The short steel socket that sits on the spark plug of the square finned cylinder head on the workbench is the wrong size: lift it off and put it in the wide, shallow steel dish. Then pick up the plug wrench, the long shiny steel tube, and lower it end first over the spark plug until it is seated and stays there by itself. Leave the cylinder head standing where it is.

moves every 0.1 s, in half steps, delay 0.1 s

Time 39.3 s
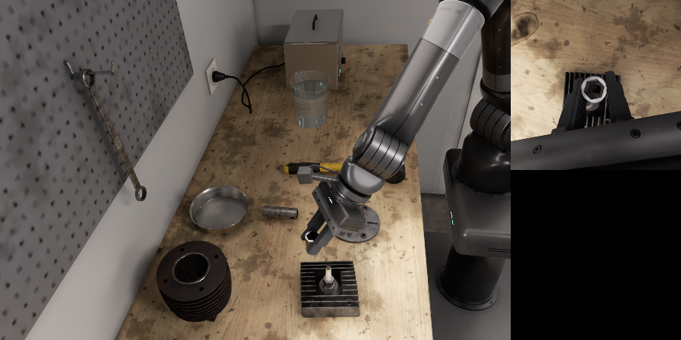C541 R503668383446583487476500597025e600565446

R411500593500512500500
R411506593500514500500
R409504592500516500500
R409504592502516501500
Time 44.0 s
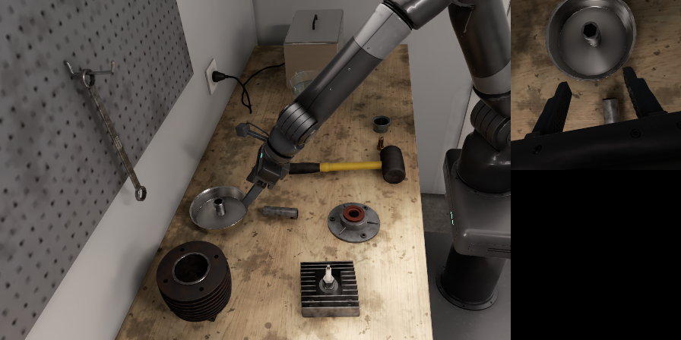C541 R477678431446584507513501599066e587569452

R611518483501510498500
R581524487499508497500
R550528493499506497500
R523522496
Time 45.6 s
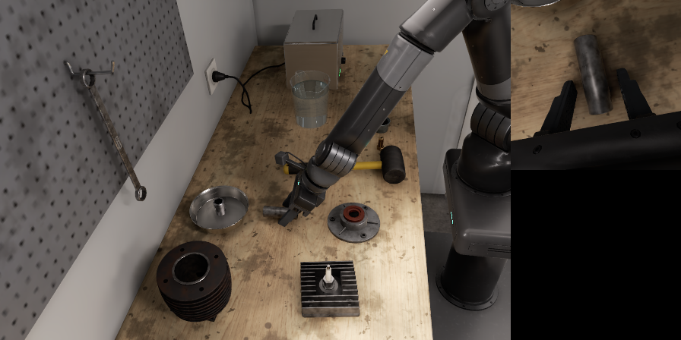C541 R494698430448585512522500598052e587571440

R500500500500498500460
R500500500500498500460
R500500500500500500460
R500498500500502500466
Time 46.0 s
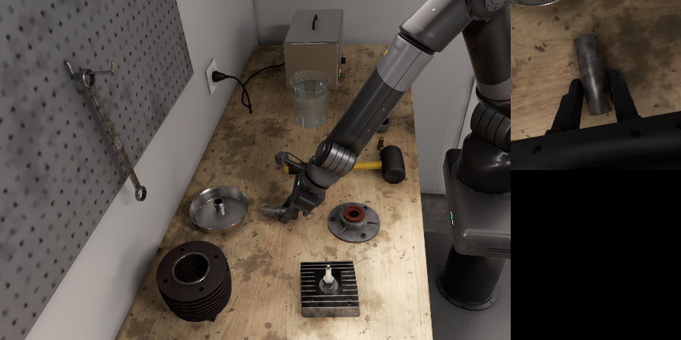C541 R494699430448585511521500598030e587571440

hold
hold
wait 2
R501476496
R503450492
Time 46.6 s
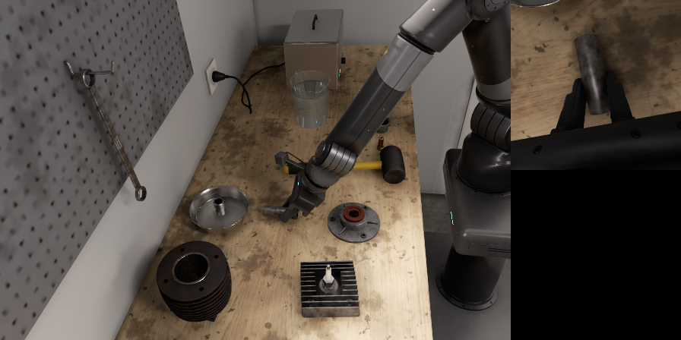C541 R494698430448585512522500598026e587571440

R504422489489504500500
R505406485477510498500
R509402476460520494500
R512412466447528489500
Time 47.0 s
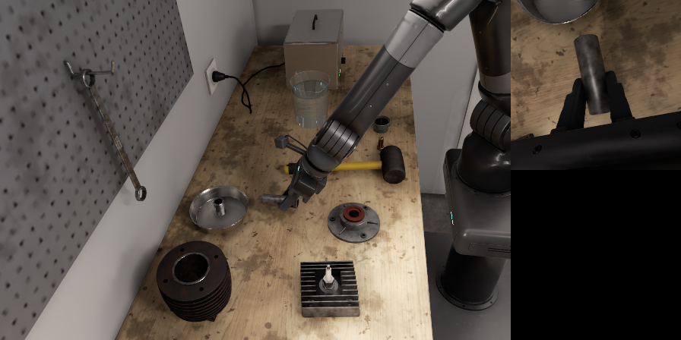C541 R495684428448585507525507596026e595566449

R515420452436532483500
R518428438430534477500
R522442427427538471500
R528456419429538466500
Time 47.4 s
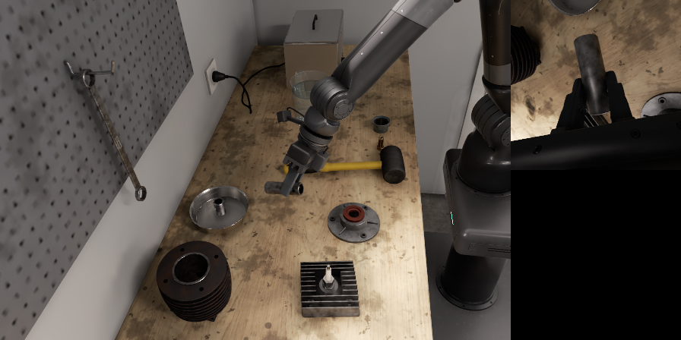C541 R498667418457588480549541577026e604563460

R530470413432536458500
R530480411434534453500
R531488409436532447500
R534492406440530442500e451516518
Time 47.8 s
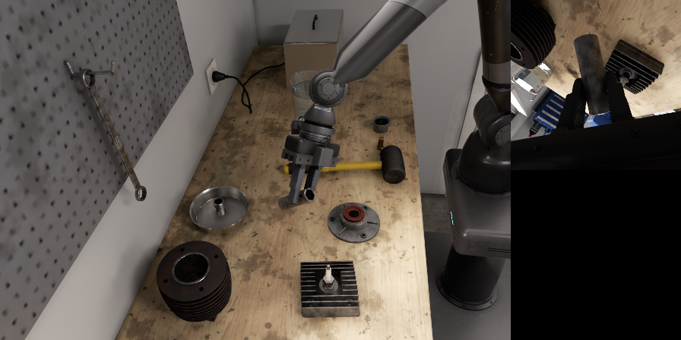C541 R504660400472581448579550535026e603563463

R535494404446528438500
R535496404452524438500
R530504417462516448500
R521518444475510463500
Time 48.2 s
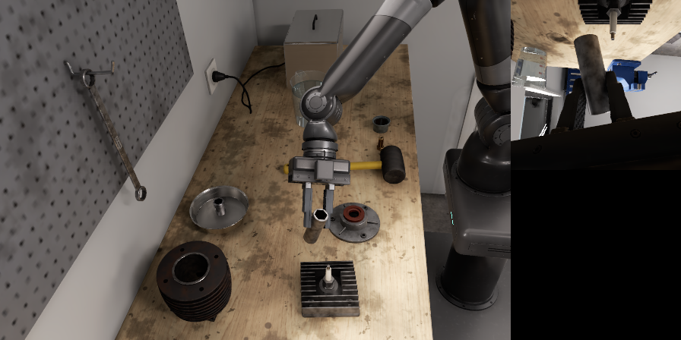C541 R512658378491561421599514500026e589568466

R513518471487506478500
R506510489495502492500
hold
hold
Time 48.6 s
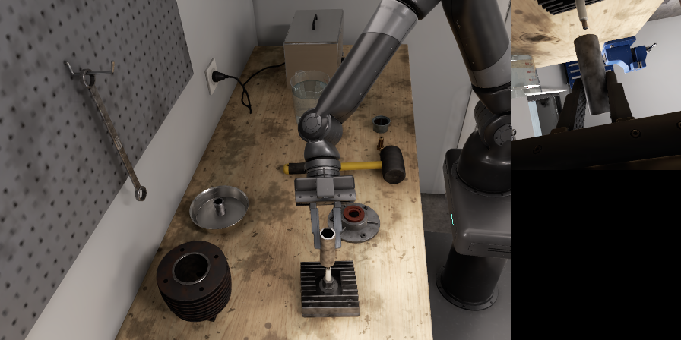C541 R514661372496555416600501496026e585570466

hold
R500502500498500499500
R502506501
R500516500499502497500
R500524500
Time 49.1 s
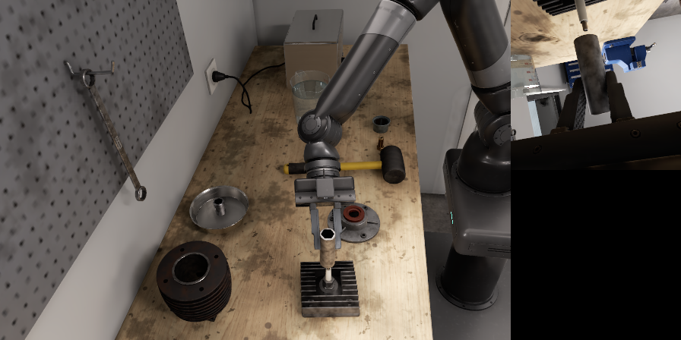C541 R514661372496554416600501496026e584570467

R498534499500500494500
R496538501499500491500
R491538501499500491500
R491534501499500491500
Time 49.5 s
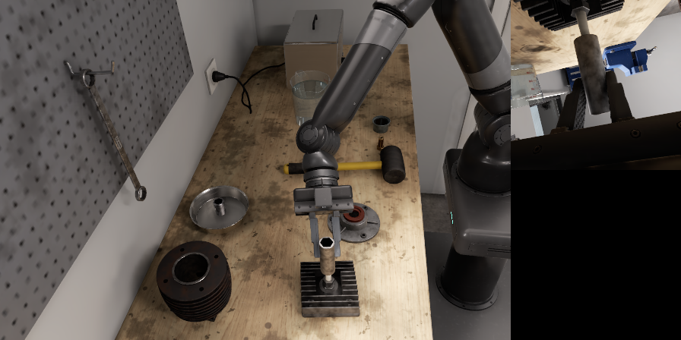C541 R514668372498554416600496496026e579573467

R496528501500500494500
R498520499
R500512500
R499508502
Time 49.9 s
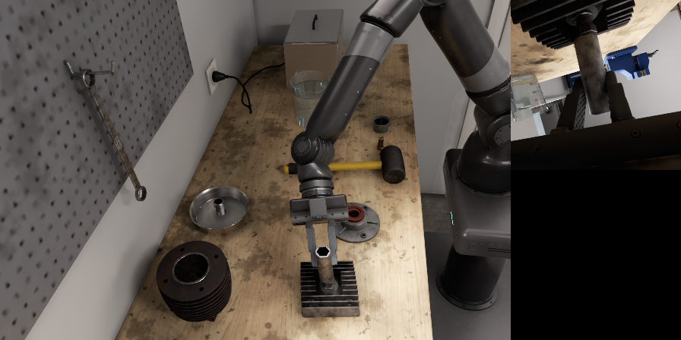C541 R513674372501554416600492496026e573577468

R499506502
hold
hold
R498504499501500498500
R498502499
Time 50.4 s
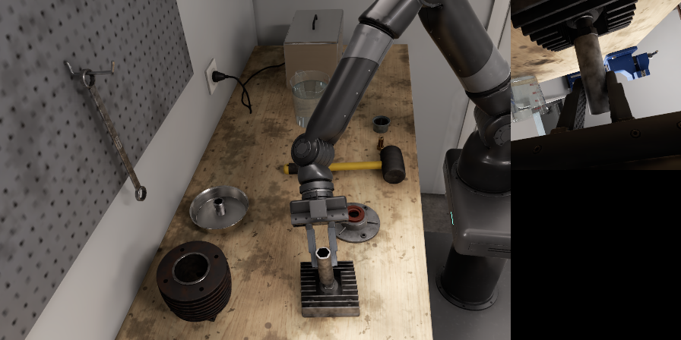C541 R513675372501553415600492496026e573577468

R501502498
R503502497
R506504500
R507504505
